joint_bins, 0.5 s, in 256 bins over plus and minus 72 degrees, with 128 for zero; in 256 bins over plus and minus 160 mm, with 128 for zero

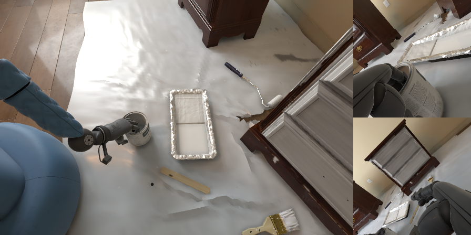R joints 52 44 -81 83 -16 39 131, 432 -79 370, -55 81 -20, 84 53 -13, 96, tips 17 -13 122, 29 106 123, 6 107 125, -18 107 121. L joints 4 14 -9 52 127 48 -38, 240 471 91, 1 16 -99, -11 -98 -16, 38, tips 17 -19 123, 26 -74 124, 6 -74 125, -15 -74 121. Torso joints 7. Camera 552 329 761, -26 43 -87, 83 56 3

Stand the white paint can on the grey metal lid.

128 128 128 128 128 128 128 255 128 128 128 128 128 128 128 128 128 128 128 128 99 135 134 187 148 149 101 124 128 132 128 129 124 128 128 123 128 127 123 128 128
